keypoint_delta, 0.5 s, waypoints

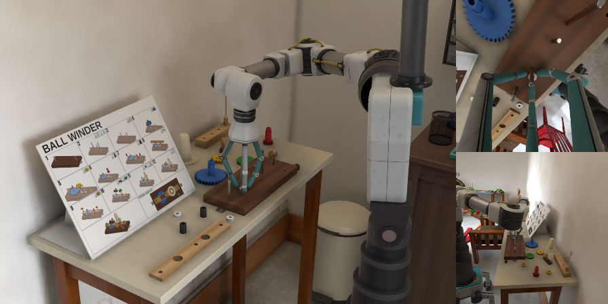R 48 828 1532, -1 100 0, 89 0 -45, 26, tips 0 -20 199, 17 10 199, -16 10 199. Base. Camera 869, 0 43 90, 100 -1 0

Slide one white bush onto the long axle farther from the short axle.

R500503500521501490481501511t500505500i494497500m506497500 B500500500
